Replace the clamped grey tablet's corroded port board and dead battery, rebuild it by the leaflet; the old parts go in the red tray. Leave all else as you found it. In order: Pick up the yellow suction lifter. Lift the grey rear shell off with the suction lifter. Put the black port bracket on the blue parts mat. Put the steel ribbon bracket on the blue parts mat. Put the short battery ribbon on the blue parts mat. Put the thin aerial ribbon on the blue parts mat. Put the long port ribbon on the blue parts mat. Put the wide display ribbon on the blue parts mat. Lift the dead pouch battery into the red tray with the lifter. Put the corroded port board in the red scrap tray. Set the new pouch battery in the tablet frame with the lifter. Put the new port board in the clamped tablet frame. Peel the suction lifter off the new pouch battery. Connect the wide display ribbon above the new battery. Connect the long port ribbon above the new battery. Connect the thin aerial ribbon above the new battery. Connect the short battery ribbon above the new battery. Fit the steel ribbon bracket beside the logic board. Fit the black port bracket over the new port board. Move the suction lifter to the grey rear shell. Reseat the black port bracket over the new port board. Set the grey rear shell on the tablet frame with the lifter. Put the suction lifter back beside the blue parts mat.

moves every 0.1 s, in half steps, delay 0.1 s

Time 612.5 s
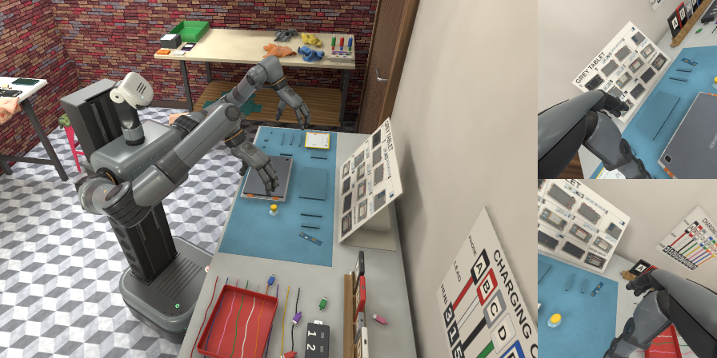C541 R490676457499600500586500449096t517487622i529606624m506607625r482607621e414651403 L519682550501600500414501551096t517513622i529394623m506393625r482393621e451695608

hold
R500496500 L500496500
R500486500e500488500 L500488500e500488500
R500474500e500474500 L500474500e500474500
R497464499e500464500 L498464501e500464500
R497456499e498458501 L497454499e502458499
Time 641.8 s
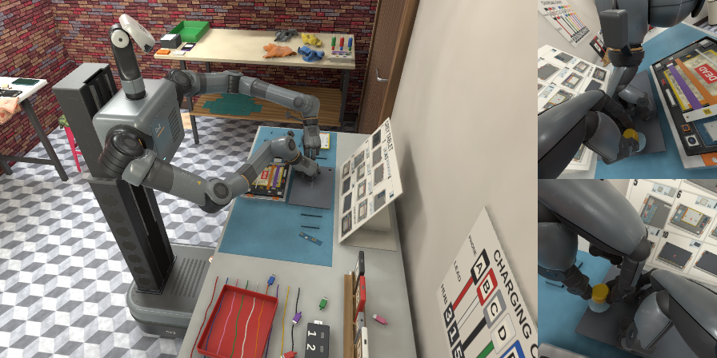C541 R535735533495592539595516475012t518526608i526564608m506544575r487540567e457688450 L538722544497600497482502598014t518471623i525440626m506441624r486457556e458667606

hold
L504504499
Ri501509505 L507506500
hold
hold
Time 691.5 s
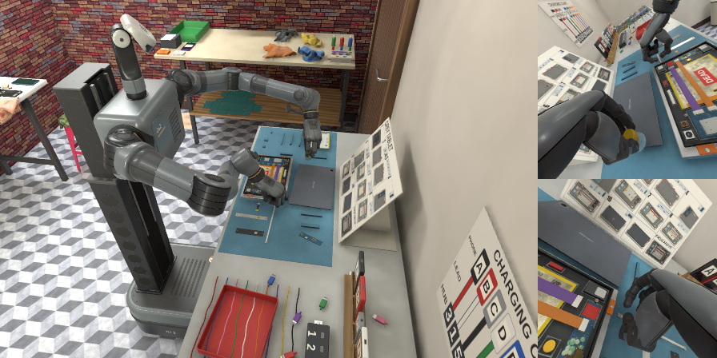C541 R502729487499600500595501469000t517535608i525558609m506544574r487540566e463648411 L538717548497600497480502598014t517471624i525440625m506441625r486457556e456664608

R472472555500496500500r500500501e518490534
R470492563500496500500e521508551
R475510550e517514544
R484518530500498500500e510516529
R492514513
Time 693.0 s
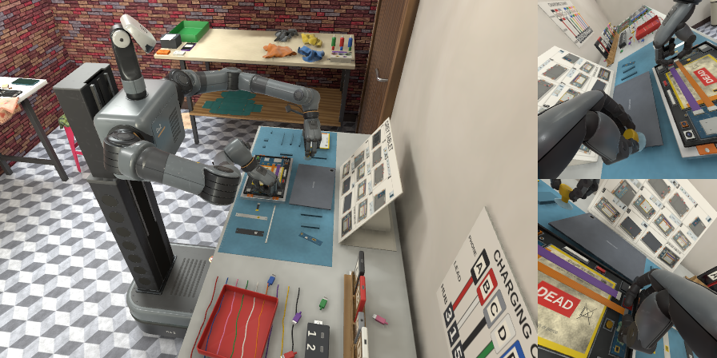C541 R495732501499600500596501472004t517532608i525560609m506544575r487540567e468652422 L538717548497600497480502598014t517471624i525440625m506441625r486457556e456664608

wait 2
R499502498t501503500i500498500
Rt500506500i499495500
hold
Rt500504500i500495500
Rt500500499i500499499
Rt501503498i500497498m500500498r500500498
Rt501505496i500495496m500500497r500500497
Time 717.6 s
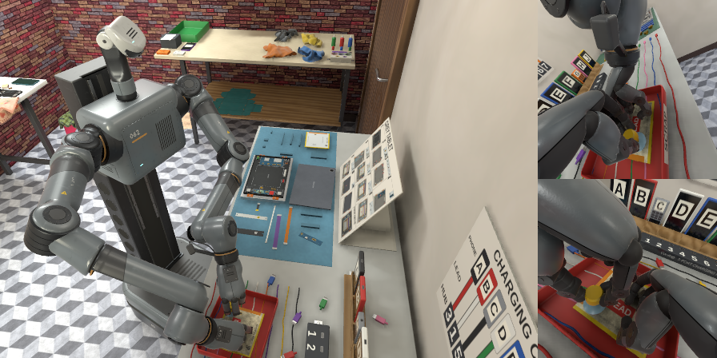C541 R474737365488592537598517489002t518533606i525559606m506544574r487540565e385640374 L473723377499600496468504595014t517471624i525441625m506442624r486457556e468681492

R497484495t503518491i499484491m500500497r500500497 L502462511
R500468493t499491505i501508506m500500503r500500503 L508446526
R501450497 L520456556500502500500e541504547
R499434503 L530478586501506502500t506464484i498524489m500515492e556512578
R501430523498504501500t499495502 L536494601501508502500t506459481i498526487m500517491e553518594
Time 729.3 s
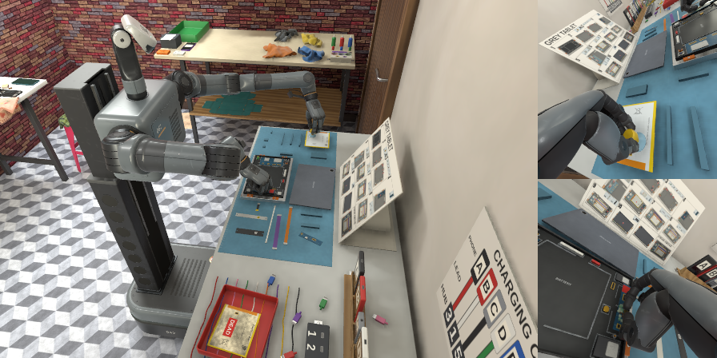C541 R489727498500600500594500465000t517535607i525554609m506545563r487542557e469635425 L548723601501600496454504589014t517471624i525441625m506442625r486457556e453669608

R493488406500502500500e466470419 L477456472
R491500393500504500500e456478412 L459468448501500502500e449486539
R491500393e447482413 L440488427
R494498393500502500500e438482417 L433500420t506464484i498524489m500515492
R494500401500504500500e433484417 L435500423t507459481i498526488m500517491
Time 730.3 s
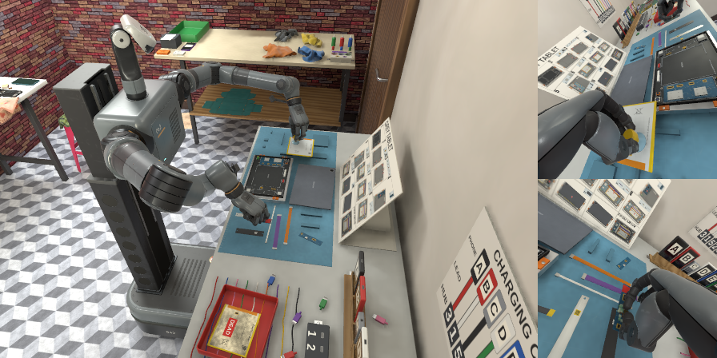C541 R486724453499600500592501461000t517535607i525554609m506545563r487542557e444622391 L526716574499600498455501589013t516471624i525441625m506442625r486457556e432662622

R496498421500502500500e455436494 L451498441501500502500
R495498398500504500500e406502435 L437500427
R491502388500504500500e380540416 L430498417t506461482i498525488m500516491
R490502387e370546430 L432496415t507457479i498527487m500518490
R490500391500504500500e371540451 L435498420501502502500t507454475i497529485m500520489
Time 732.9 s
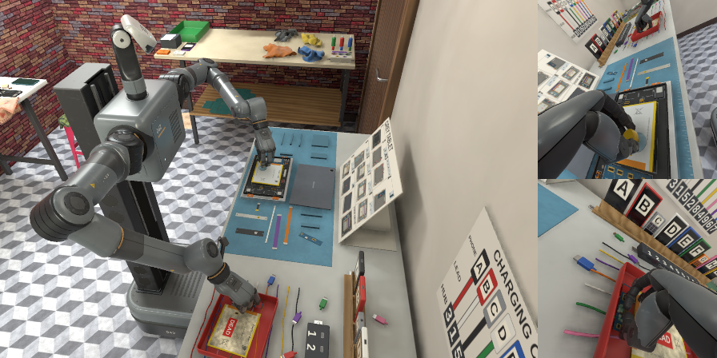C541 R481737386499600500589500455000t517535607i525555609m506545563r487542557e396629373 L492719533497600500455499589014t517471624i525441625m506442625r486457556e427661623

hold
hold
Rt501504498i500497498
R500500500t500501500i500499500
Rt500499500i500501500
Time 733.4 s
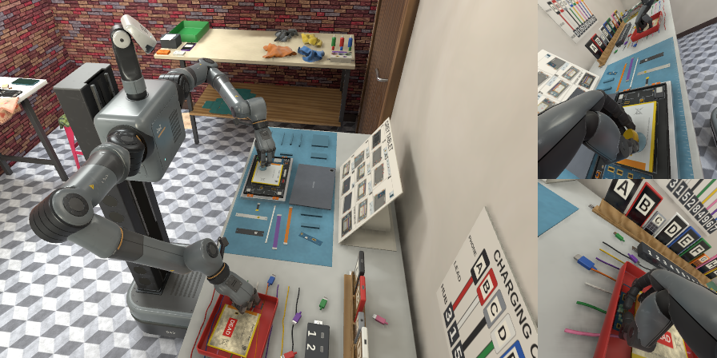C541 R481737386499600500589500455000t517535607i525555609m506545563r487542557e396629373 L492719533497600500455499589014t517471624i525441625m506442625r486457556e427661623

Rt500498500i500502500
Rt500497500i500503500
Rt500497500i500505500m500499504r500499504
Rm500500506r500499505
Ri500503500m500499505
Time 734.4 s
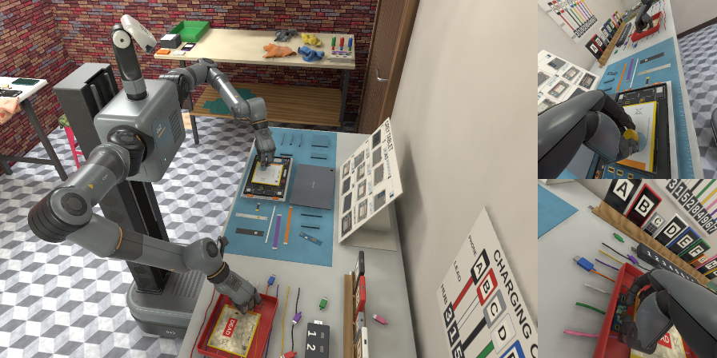C541 R481733386499600500589500455004t517531607i525561609m506544573r487540565e393628374 L492719533498600499455500589014t517471624i525441625m506442625r486457556e426661624

R519440526500504500500 L499510503
R535454546500506500500m500500501 L500508500
R552478564501510502500 Lt506464484i498524489m500515492
R563496573501512502500 L505500497t507460481i498526488m500517491
R564500575500512500500e604514505 L504498495t507456477i497528486m500519489
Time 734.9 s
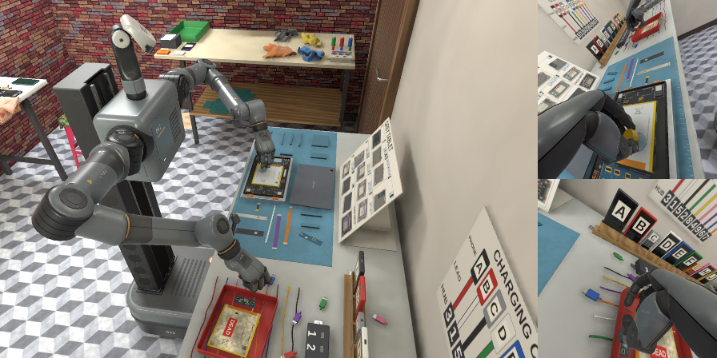C541 R490723397499600500586501449004t517531607i525561609m506544575r487540566e397627374 L492721533499600498455502589014t517471624i525441625m506442625r486457556e425662624

R565500580499512498500 L502500496t508454475i497529484m500520488
R564498578499510498500 L502502499497500499500i497529485
R562500579500510500500 L500504500496500498500
R564500578500512500500 L498504501495500496500
R562500576500512500500 L500504500495502496500
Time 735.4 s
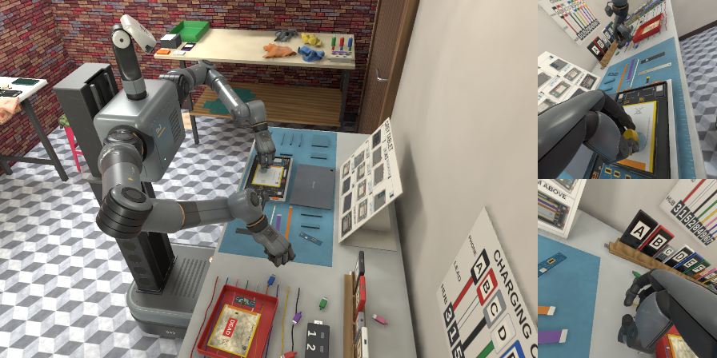C541 R509724421499600500579501439004t517532607i525561609m506544575r487540566e431633380 L492722533500600496455504589013t517471624i525441625m506442624r486457556e424663624

R564500578500512500500e589512551 L500504500495502496500
R562500576500512500500e585512559 L498504501
R564498578499512498500e579514565
R559508571502510499500e569520565 L500502500
R549524559502508499500e554528560
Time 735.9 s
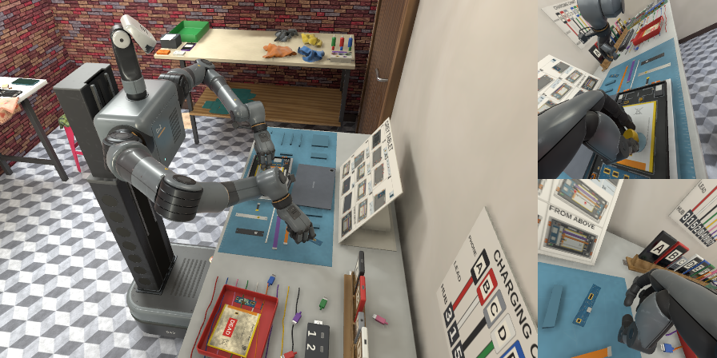C541 R526724442499600500572501431004t517532607i525561609m506544575r487540566e453637397 L492722533502600494456507590013t517471623i525441625m506442624r486457556e423662624

R532540541500506500500 L500502500
R515548519
R507538503501500497500
R499524498
hold
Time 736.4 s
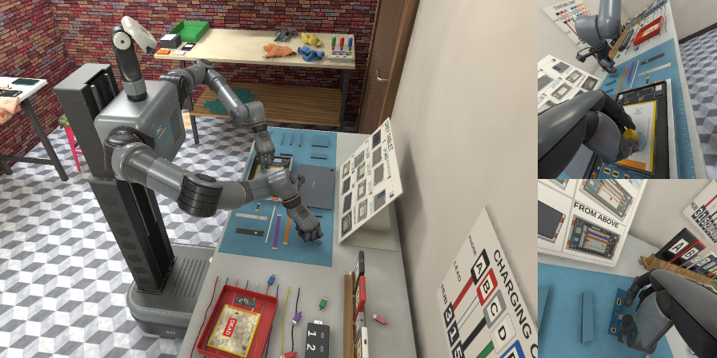C541 R530734448500600500570501429004t517532607i525561609m506544575r487540566e459644404 L492722533502600494456507590013t517471623i525441625m506442624r486457556e423662624

hold
R497506499498496501500
R497514499498494501500
R500516500
R500512500
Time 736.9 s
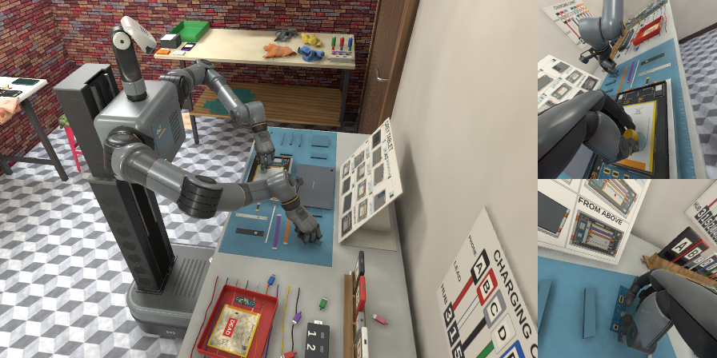C541 R530736448499600500572500431004t517532607i525561609m506544575r487540566e459646404 L492722533502600494456507590013t517471623i525441625m506442624r486457556e423662624

R500508500
hold
R502502499
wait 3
Rt500505500i499495500
hold
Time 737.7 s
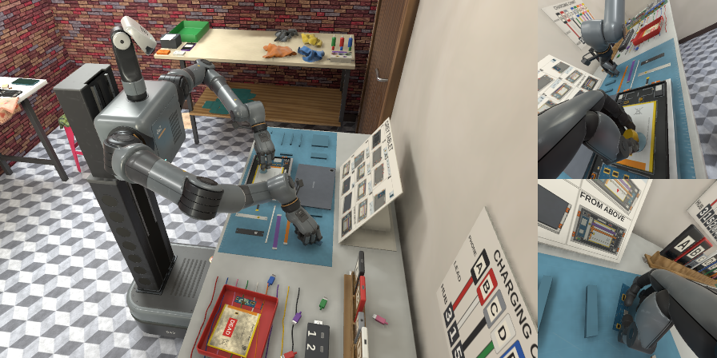C541 R530738448499600500572500431004t517532607i525561609m506544575r487540566e459646404 L492722533502600494456507590013t517471623i525441625m506442624r486457556e423662624

R498500501
Rt500503500i499495500
Rt500503500i499495500
Rt500499500i500499500
Rt501501498i500498498m500500499r500500499
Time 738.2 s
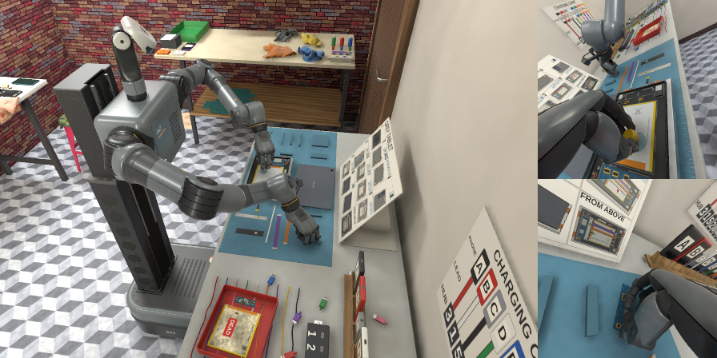C541 R530737448500600500572500431000t517536608i525555610m506544575r487540566e459646404 L492722533502600494456507590013t517471623i525441625m506442624r486457556e423662624

Rt501504497i500496496m500500497r500500497
Rt501505497
Rm500500497r500500497
Rt501506497i499494497m500500497r500500497
Rt501506498m500500497
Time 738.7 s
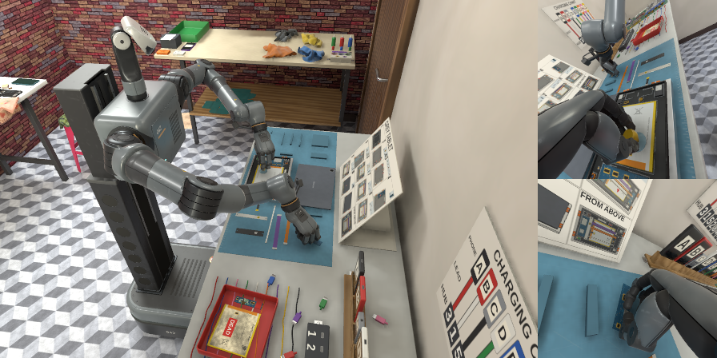C541 R530738448499600500572500431000t517535607i525555609m506544571r487540563e459646404 L492722533502600494456507590013t517471623i525441625m506442624r486457556e423662624

Rm500500497r500500497
hold
Rm500500497r500500497
hold
hold
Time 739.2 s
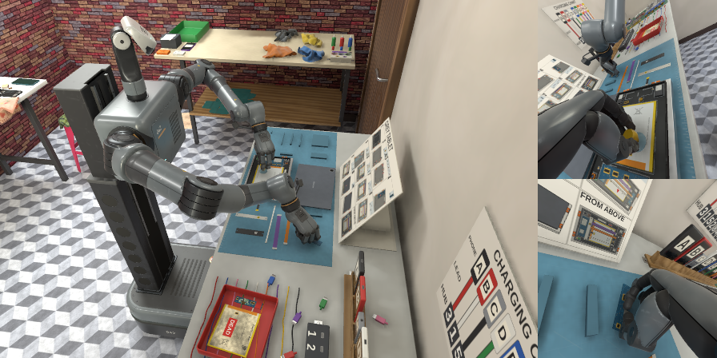C541 R530737448499600500572500431000t517536607i525555609m506544567r487540559e459646404 L492722533502600494456507590013t517471623i525441625m506442624r486457556e423662624

R502498499m500500497r500501499
R502494499
R501488502
R501482502m500501499r500501499
R498462501
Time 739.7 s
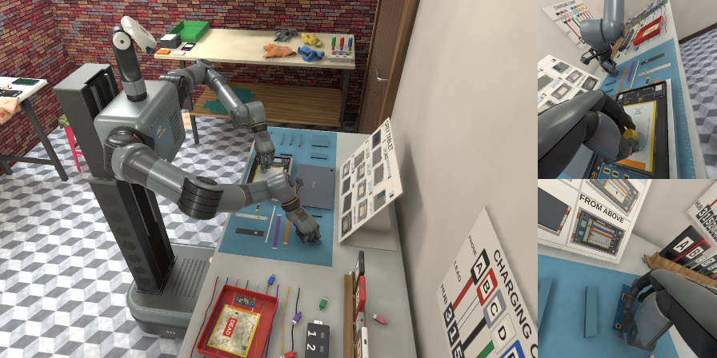C541 R530736448499600500572500431000t517536608i525555609m506544564r487541557e459646404 L492722533502600494456507590013t517471623i525441625m506442624r486457556e423662624

R493446507500498500500
R475456531500492500500e497468499
R457476558500486500500e503480505
R445490572500484500500e508496512
R441498577501484502500e512500518
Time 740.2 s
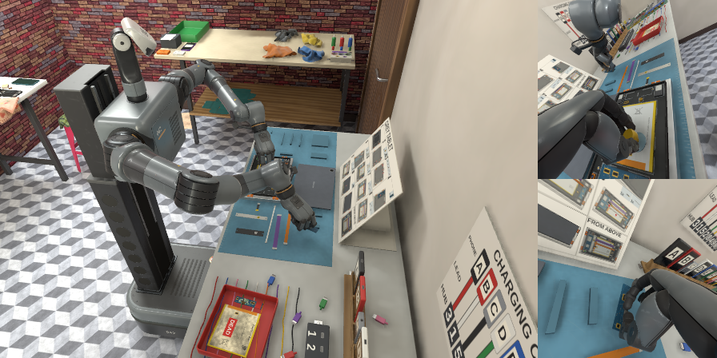C541 R523725457500600500577500436000t517536608i525555609m506545563r487542557e459639403 L492722533502600494456506590013t517471623i525441625m506442624r486457556e423662624

R436504578499482503500e515502523
R440500576500482500500
R439500579500482500500
R439500579501482502500
R438500577501482502500
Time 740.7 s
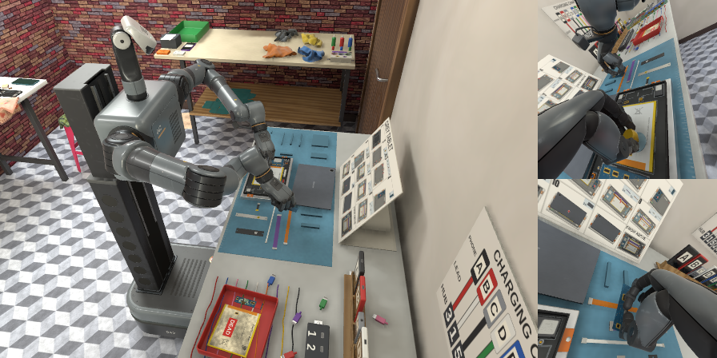C541 R506726478500600500587500450000t517536608i525555609m506545563r487542557e463641411 L492722533502600494456507590013t517471623i525441625m506442624r486457556e423662624

R438502577500482500500e523506545
R441502575500482500500e521506551
R449504567500482500500e518510548
R463520546501488502500
R479532523
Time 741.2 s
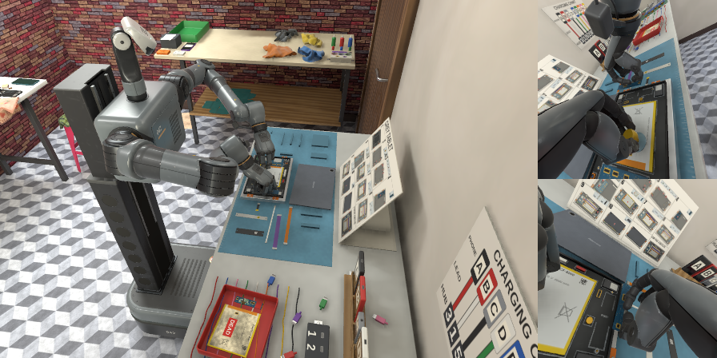C541 R490726498500600500594500465000t517536608i525555609m506545563r487542557e468645423 L492722533502600494456507590013t517471623i525441625m506442624r486457556e423662624

R492524510
hold
hold
hold
hold
R500504500500496500500
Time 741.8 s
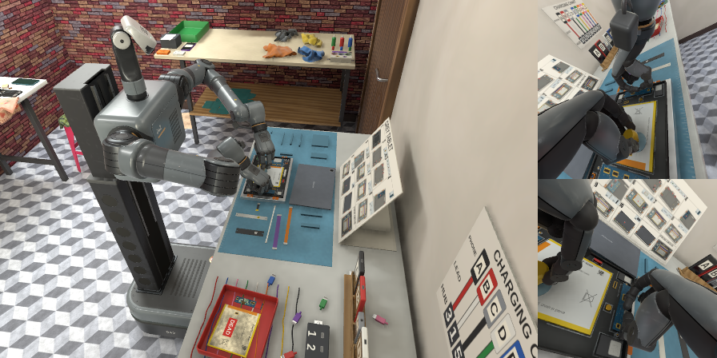C541 R489731500499600500594501466000t517536608i525555609m506545563r487542557e469647424 L492722533502600494456507590013t517471623i525441625m506442624r486457556e423662624

R500508500499492498500
R501508497 Lt507454475i497529485m500519489
R502506499
hold
R500502500
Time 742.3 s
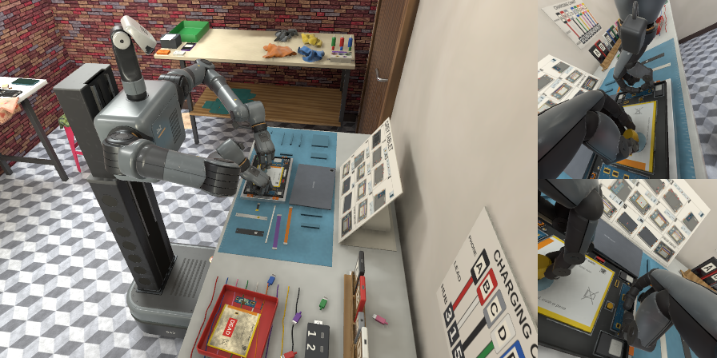C541 R489732500500600500595500469000t517536608i525555609m506545563r487542557e469647424 L492722533502600494456507590013t517471623i525441625m506442624r486457556e423662624

hold
hold
Rt501505498i500496497r500501500
Rt500502499i500498499
Rt500499500i500501500r500499500
Rt500498500r500499500
Rt500497500i500503500
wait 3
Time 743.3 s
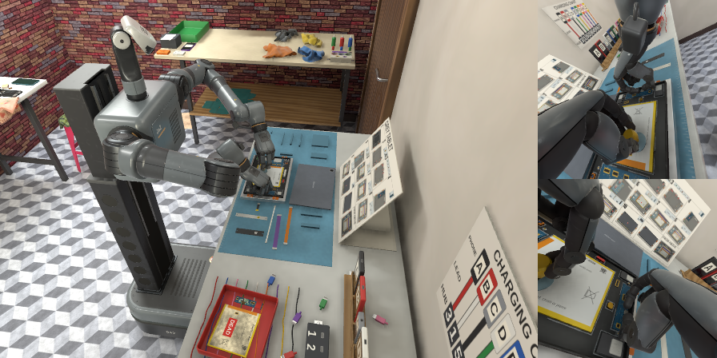C541 R489732500500600500595500469002t517533607i525558609m506545563r487541557e469647424 L492722533502600494456507590013t517471623i525441625m506442624r486457556e423662624

hold
R500496500 L502500499503500501500
R501490502 L502500499504500502500
R504480507504496502500t500501500i500501500m500499504r500499504 L502500499502500503500
R506476513509494503500m500500506r500499505
R507484522515490504500m500500506r500498506e497488485
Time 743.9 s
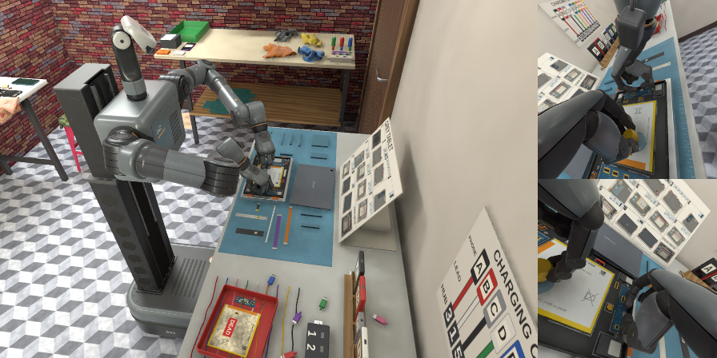C541 R489729501499600502596502471002t517533608i525558609m506544565r487541558e468646423 L492722533500600495456504590013t517471623i525441625m506442624r486457556e424663624

R510494529519484507500m500500506r500500506
R512496533522484507500m500500505r500500505
R515496533523484506500m500500505
R514498532523484506500m500500503
R514500532523484506500
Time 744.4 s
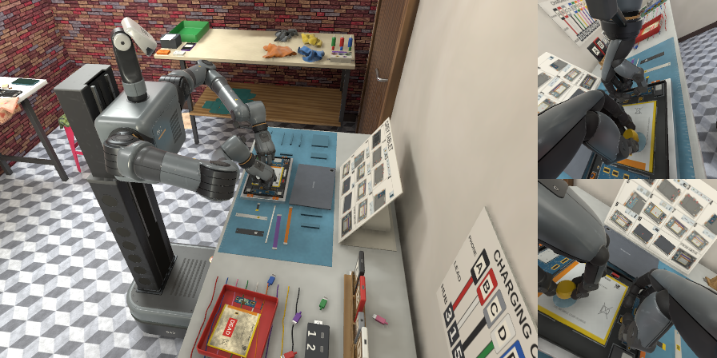C541 R492727510491598520598512486001t517534608i525559609m506544574r487540566e466647418 L492722533500600495456504590013t517471623i525441625m506442624r486457556e424663624

R511500531522484507500
R510502527522484507500e493508486
R507510524515490504500
R504522524507496503500
R500524519503498501500
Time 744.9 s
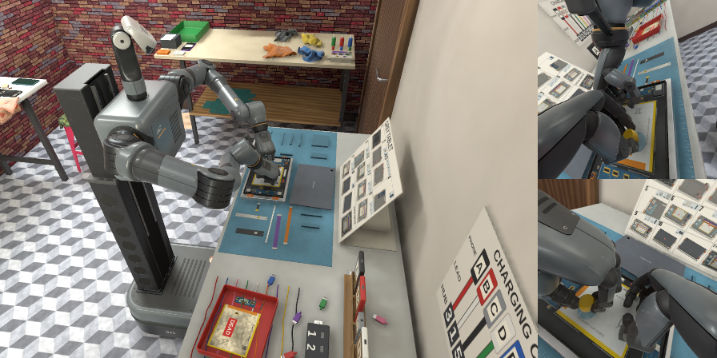C541 R494729518482592534598519500001t517534608i525559609m506544575r487540566e466651417 L492722533500600495456504590013t517471623i525441625m506442624r486457556e424663624

R499520513
R499514503
R500512500
R499514498 L498498501495500496500
R497516499 L498496504489500495500
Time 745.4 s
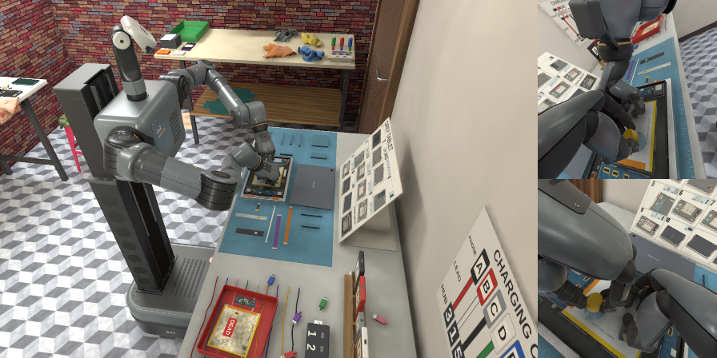C541 R494732521483592535598518501001t517534607i525557607m506544575r487540566e466654418 L492722533501600495456505590013t517471623i525441625m506442624r486457556e423662624

Ri500503502 L499496506486500493500
L499494506484500491500
Rt500501501i500504503 L497494507486502493500
L499492506486502493500
Ri500504504 L501490504489500495500
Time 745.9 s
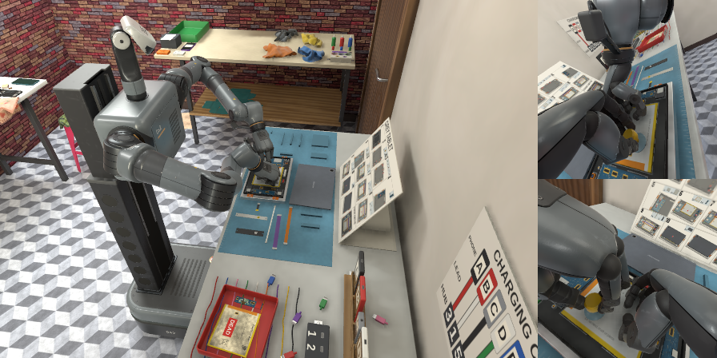C541 R494732521483592535598518501001t517533607i525557607m506544575r487540566e466654418 L491722534507598482457519588013t516470623i525440626m506441625r486457556e417659626

Ri500505504 L499488503
L500488500501500502500
Ri500505504 L503494498505500504500
L506494494512500507500
Ri500506505 L506492494514500507500
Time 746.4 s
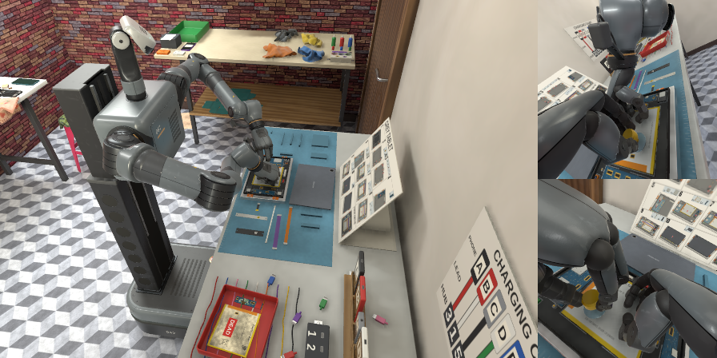C541 R494732521483592535598517501000t517534607i525558608m506544575r487540566e466654418 L491719534507598482457519588013t516470623i525440626m506441625r486457556e418657626

hold
L502500499504500502500t508458478i497529485m500520489
Rt501500501 Lt507464484i498525488m500516492
Ri501507505 Lt506467486i498523489m500514493
hold
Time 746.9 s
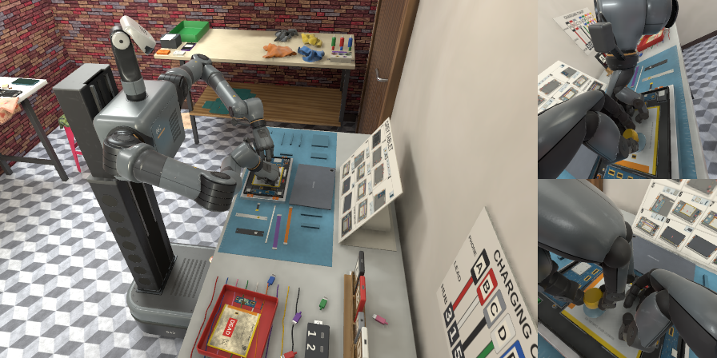C541 R494732521483592535598517501000t517534608i525557608m506544575r487540566e466654418 L491719533504599488456512589014t517471623i525440626m506441625r486457556e421657625

hold
Rt500499501i501508506 L504502502
Rt499499501
hold
Ri501509506
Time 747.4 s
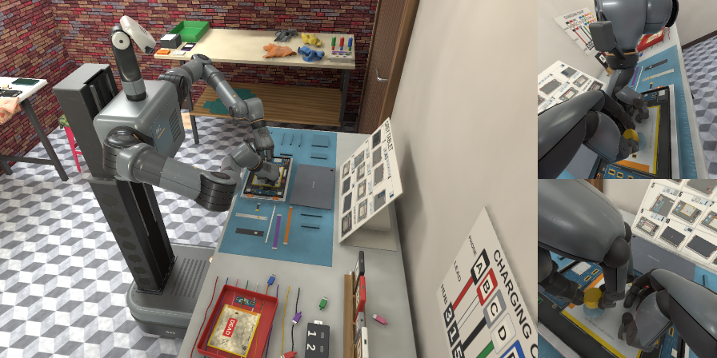C541 R494732521483592535599517501000t518534608i525557609m506544575r487540566e466654418 L491719533504599488456512589014t517471623i525440625m506441625r486457556e421657625

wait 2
R499514498t499494500i501514505 L505500497508500504500
R499510498t499493500i501515505 L507498493514500507500
R500506500i501516505 L508494494511500505500
R503502498t500499499i501514504 L507492500
R503492493i501512504 L528492510501504502500
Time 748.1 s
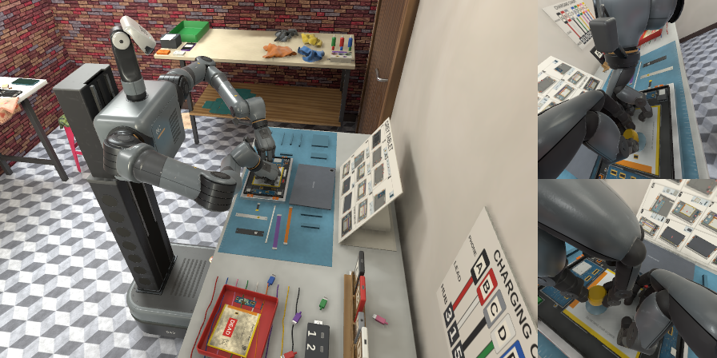C541 R494731521483592535598518501011t517528608i526566611m506544575r487540566e466653418 L492717533501600495456505590014t517471623i525440625m506441625r486457556e425659624

R503482486e499478491 L557492520500508500500
R505476471497502499500i500502500e495470482 L580496526500512500500
R506476451494504499500i499492497e487470466 L596500533500516500500t506462483i498525488m500516491
R506484426492506498500i499489496e479470454 L600500532500516500500t507458480i497528487m500519490
R509494408488508496500e471474445 L600500532500516500500t507455476i497530485m500521489
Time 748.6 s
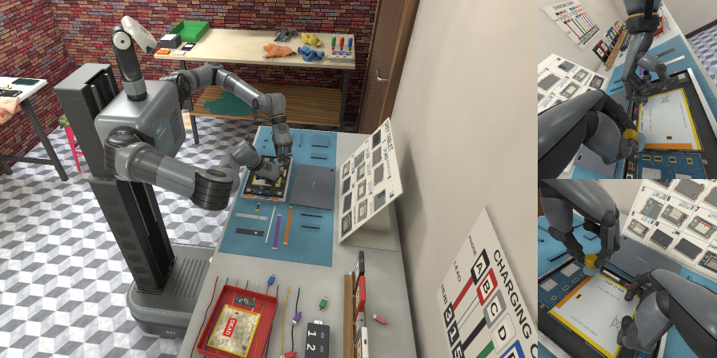C541 R495726510485594532599517498010t517529607i526568611m506544575r487540566e463646410 L515717540500600495467504594014t517471623i525440625m506441625r486457556e437666619

R509498401485510496500e467476443 L599502533500516500500m500520489
R508500399486510497500i500498499e463472448 L594502534502514499500
R510500400486508497500 L578500530502512499500t508455476
R509500398485508496500 L558500522502510499500
R508500399485510496500 L531500511
